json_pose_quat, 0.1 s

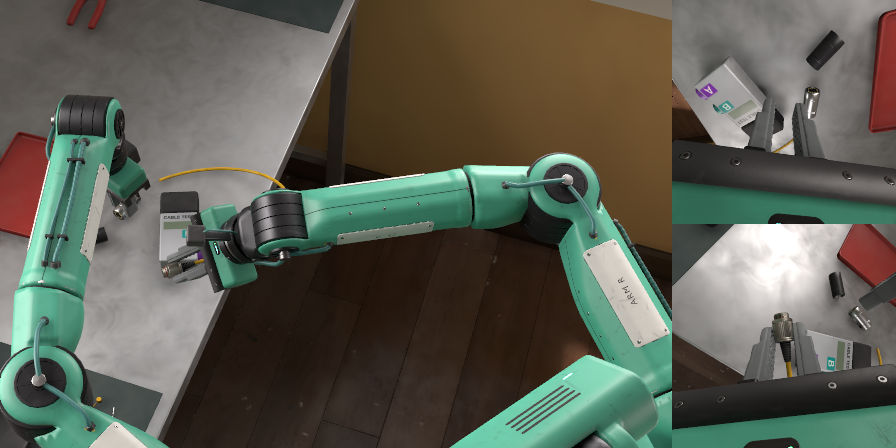R 618 272 103, 33 62 -71, 89 4 45, 19. L 757 324 100, 6 -10 -99, 86 52 0, 19. Camera -179 367 1345, 53 -22 -82, -33 -94 4
{"right": {"position": [0.618, 0.272, 0.103], "rotation": [0.073, -0.584, -0.718, -0.373], "gripper": 0.019}, "left": {"position": [0.757, 0.324, 0.100], "rotation": [0.052, 0.491, 0.869, -0.027], "gripper": 0.019}}

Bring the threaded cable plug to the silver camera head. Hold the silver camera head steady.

{"right": {"gripper": 0.000}, "left": {"position": [0.776, 0.323, 0.088], "rotation": [0.052, 0.472, 0.880, -0.026], "gripper": 0.046}}
